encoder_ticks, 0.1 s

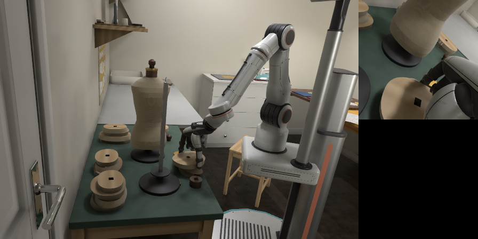R joints -48 8 133 -66 61 114, 425 209 65, 2 3 -100, 70 -72 -1, 87, tips 21 -5 177, 21 142 178, 9 64 89, -14 60 80, -31 59 72. Torso joints 445. Base. Camera 289 1287 608, 17 -93 -32, -98 -21 8
1499,2140,3560,1303,2741,3348,87,21,-5,177,21,142,178,9,64,89,-14,60,80,-31,59,72,445,0,0,2048

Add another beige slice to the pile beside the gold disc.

1503,2112,3558,1316,2757,3312,94,22,-13,176,22,148,176,9,61,99,-14,58,85,-30,55,77,445,0,0,2048
